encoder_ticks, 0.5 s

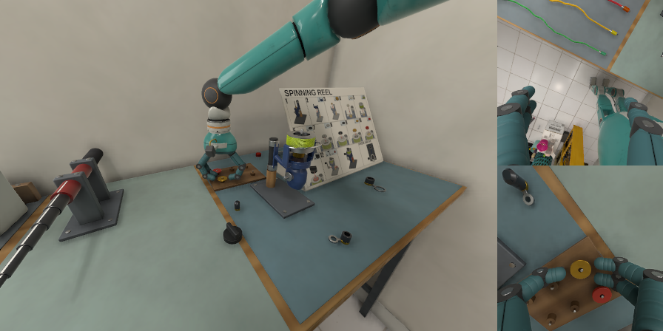R joints 85 59 -100 75 102 -60 -7, 530 -321 17, 1 1 -100, 79 61 1, 36, tips 0 -27 130, 12 26 131, -12 26 131. L joints 58 99 -17 125 -61 108 -33, 290 343 337, 1 0 -100, 10 -100 0, 126, tips 0 75 145, 12 -74 147, -12 -74 147. Torso joints 485. Base. Head -46 26. Camera 172 -66 271, 63 -65 -43, -72 -70 0
3015,2721,914,2900,3203,1360,1963,36,0,-27,130,12,26,131,-12,26,131,2711,3172,1855,3466,1350,3274,1672,126,0,75,145,12,-74,147,-12,-74,147,485,0,0,2048,1526,2340

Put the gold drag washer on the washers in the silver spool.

3014,2721,914,2900,3203,1361,1964,27,0,-23,129,12,22,130,-12,21,130,2711,3172,1855,3466,1350,3274,1672,126,0,75,145,12,-74,147,-12,-74,147,485,0,0,2048,1527,2340
